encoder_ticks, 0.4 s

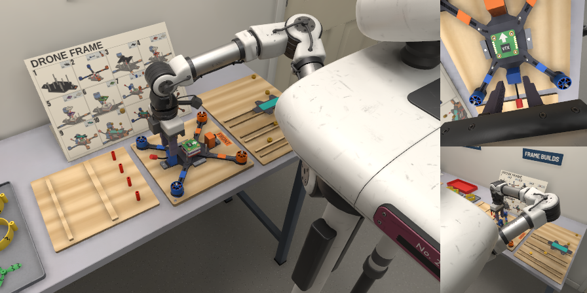R joints 35 110 -91 117 -73 81 171, 628 181 78, 0 -1 -100, -100 -1 0, 35. Torso joints 601. Base. Camera -48 486 800, 58 -41 -70, -56 -83 2
2441,3295,1013,3383,1216,2971,3990,35,601,0,0,2048

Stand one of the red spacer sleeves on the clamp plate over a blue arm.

2294,3286,1018,3235,1230,3021,3814,18,601,0,0,2048
